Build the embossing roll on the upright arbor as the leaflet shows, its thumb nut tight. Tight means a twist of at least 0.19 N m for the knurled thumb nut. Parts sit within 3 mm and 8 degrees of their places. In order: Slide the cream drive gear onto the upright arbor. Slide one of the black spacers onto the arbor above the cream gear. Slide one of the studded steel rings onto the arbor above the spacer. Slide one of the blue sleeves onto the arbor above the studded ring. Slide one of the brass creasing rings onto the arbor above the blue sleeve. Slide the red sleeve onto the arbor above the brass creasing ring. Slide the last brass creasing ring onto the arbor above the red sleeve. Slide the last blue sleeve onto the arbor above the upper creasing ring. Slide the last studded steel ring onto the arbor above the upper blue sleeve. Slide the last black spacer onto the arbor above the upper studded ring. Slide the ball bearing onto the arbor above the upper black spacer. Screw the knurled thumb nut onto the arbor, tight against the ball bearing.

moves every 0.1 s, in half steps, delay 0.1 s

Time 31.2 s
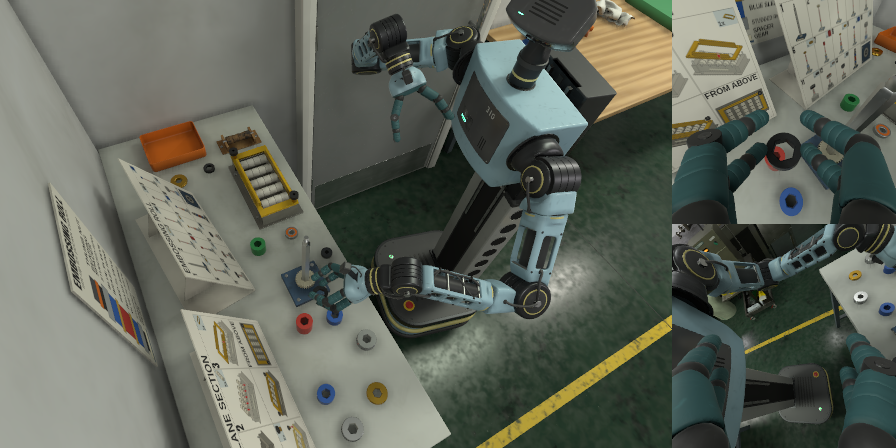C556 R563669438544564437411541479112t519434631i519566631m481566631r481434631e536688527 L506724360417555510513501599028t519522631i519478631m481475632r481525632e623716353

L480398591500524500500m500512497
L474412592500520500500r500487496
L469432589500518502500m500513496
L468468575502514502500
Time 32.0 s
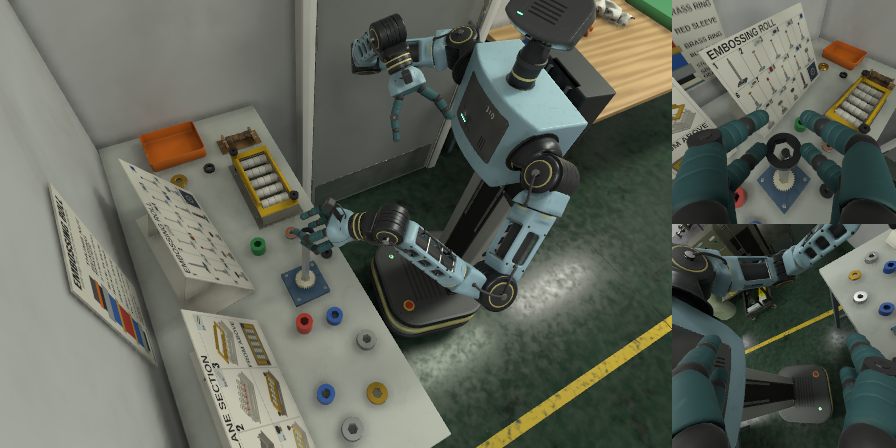C556 R563669438544563436411541479112t519434631i519566631m481566631r481434631e536688527 L497706384421555526531500595028t519522631i519478631m481476631r481524631e606714356

Lm500516495
Lr500484495
hold
L500500502t500502500i500497500m500514495r500486495
L502514502500500502500
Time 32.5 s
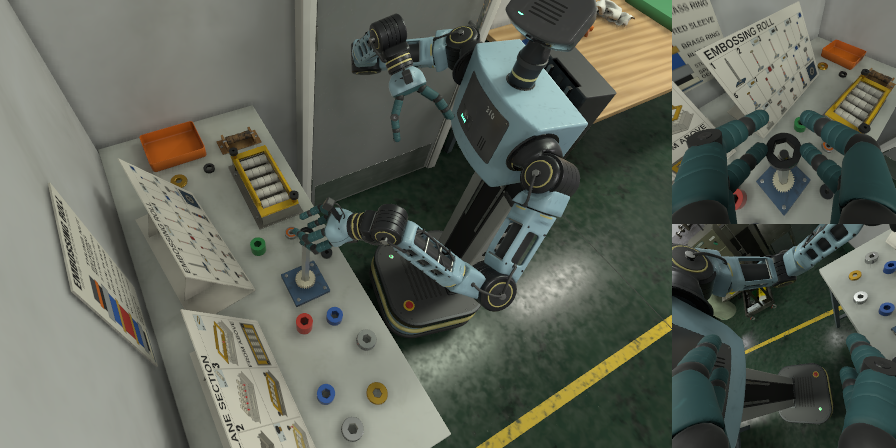C556 R563669438544563436411541479112t519434631i519566631m481566631r481434631e536688527 L497706384421555526531500595028t519522631i519478631m481476631r481524631e606714356

L502532502502502502500
L504540499r500486496
L502540500
L502536500
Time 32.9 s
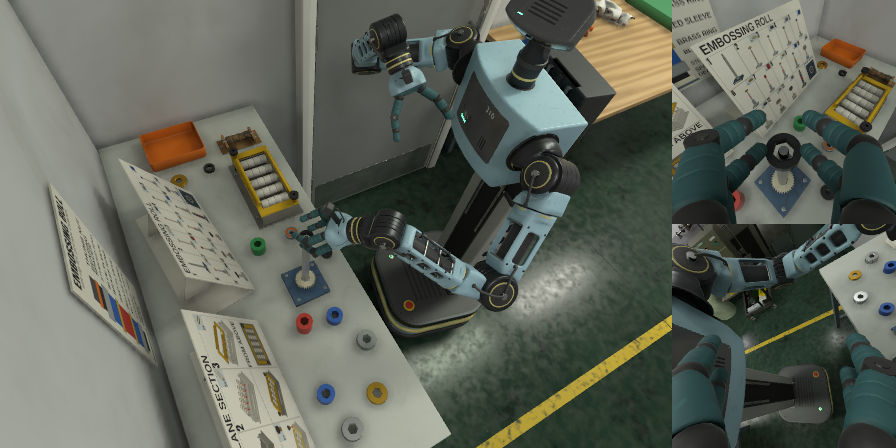C556 R563669438544563436411541479112t519434631i519566631m481566631r481434631e536688527 L497712384421554527532500595032t519524631i519476631m481476631r481524631e608716357

L502538502e513506501
L502550502m500514496
L502568502r500487496
L500592502
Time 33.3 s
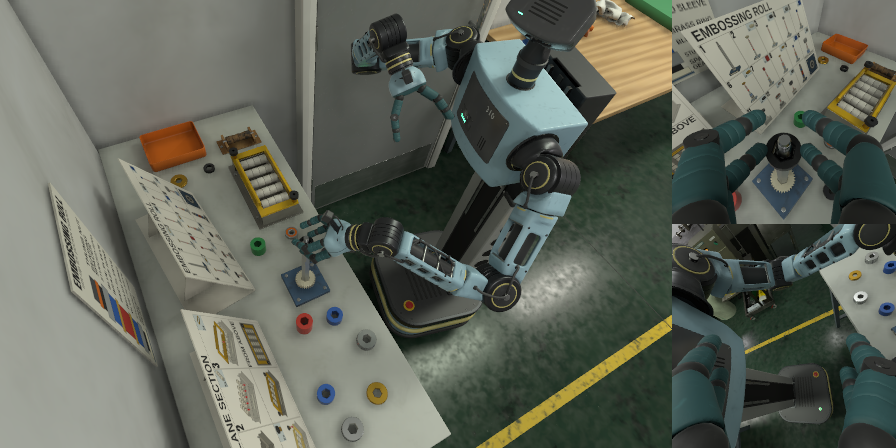C556 R563669438544563436411541479112t519434631i519566631m481566631r481434631e536688527 L497720384421554527532500595033t519524631i519475631m481476631r481524631e612718358

L502612502
L502624500
L502626500
L502624502
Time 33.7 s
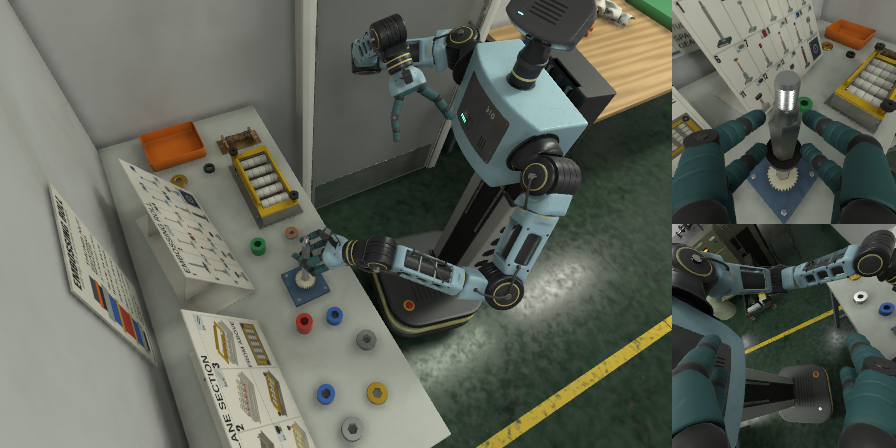C556 R563669438544564436411541479112t519434631i519566631m481566631r481434631e536688527 L497740384421554528533499595033t519524631i519475631m481476631r481525631e616722362

L502618502
L502598502
L502574500r500486497
L502542500m500513497
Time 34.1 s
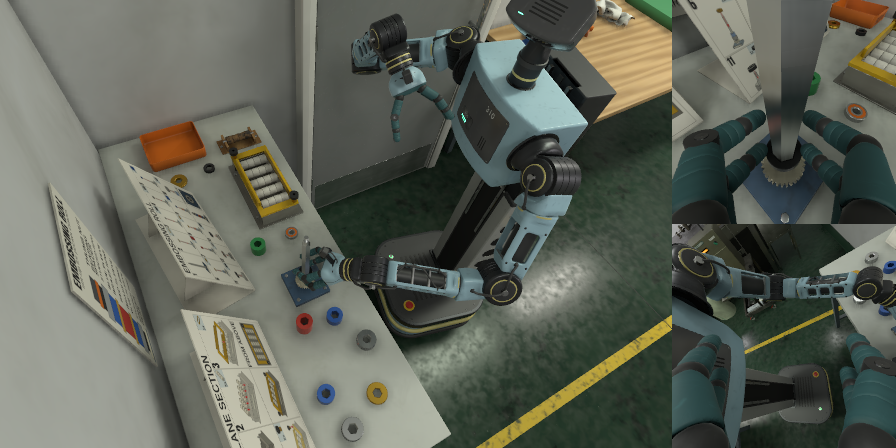C556 R563669438544564436411541479112t519434631i519566631m481566631r481434631e536688527 L497760384421554528533499595033t519524631i519475631m481476631r481525631e617725365

hold
hold
L500500502
hold
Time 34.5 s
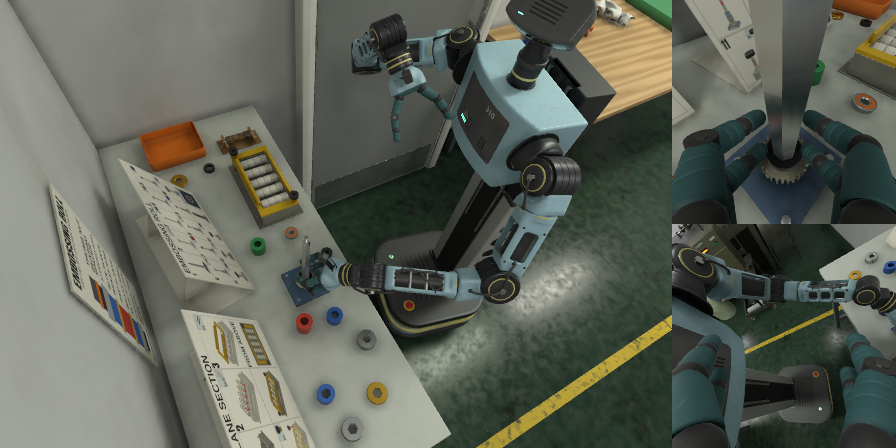C556 R563669438544563436411541479112t519434631i519566631m481566631r481434631e536688527 L497764384421554528533499595033t519524631i519475631m481476631r481525631e617725366

hold
Lr500486496
Lt500505500i500495500m500508498r500490497
Lt500516500i500484500m500495499r500503499
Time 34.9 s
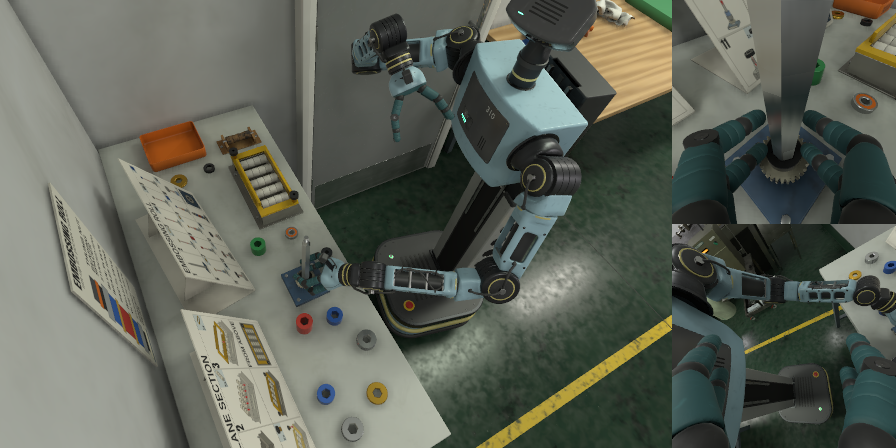C556 R563669438544563436411541479112t519434631i519566631m481566631r481434631e536688527 L497764384421554527532500595034t519525631i519475631m481476631r481525631e616725366

Lm500491500r500506499
Lm500489500r500509499
L502498500t500504500m500489500r500511500
Lm500491500r500510501
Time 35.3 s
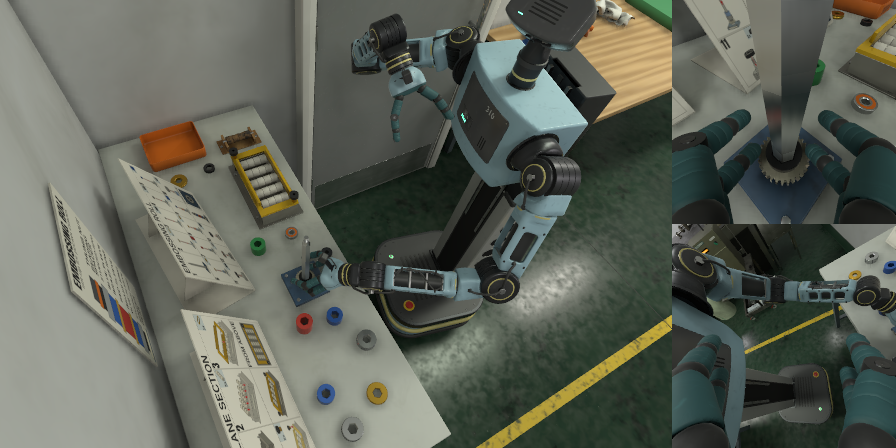C556 R563669438544563436411541479112t519434631i519566631m481566631r481434631e536688527 L497764384421554528532500595063t519540631i519460631m481466631r481533630e616725366

Lm500494500r500507501
L502498502r500504500
hold
hold
Lr500501500
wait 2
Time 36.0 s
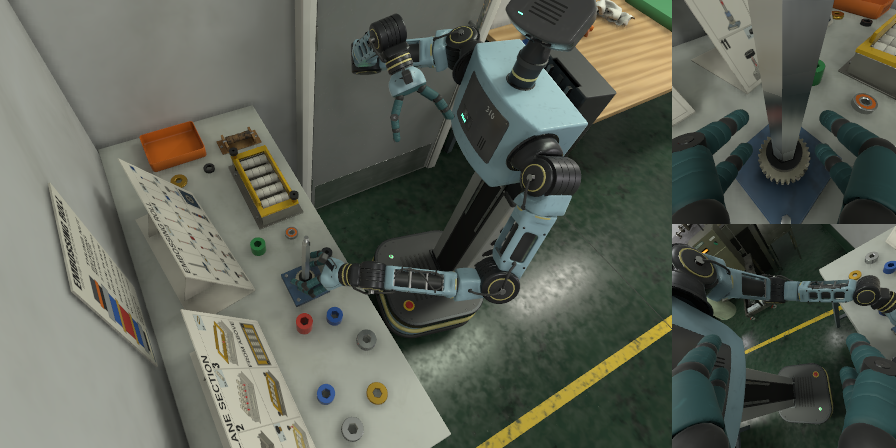C556 R563669438544563436411541479112t519434631i519566631m481566631r481434631e536688527 L497764384421554528532500595064t519540631i519460631m481460631r481540631e616725366

hold
L504498499
L523492491
L543486482500498500500e541492474
L567480462500490500500
L581478442500482500500
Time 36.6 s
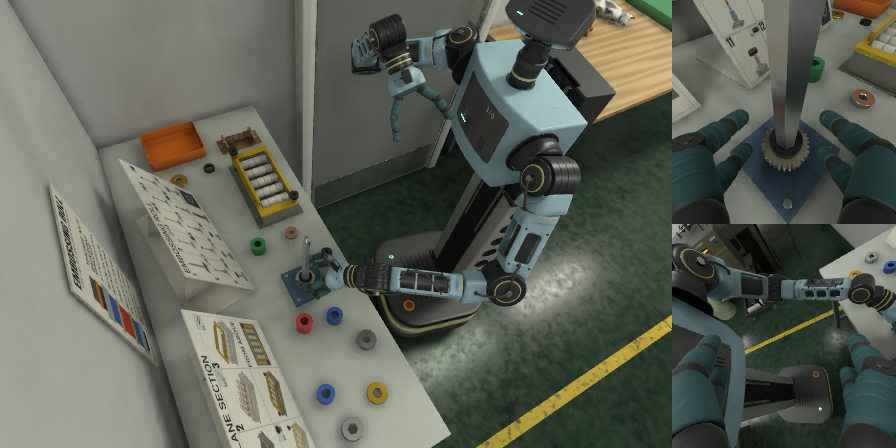C556 R563669438544563436411541479112t519434631i519566631m481566631r481434631e536688527 L503762381420554526530500595064t519540631i519460631m481460631r481540631e623724363

L580482420500472502500
L569490406500466502500
L552498396500460500500
L539502393498458500500
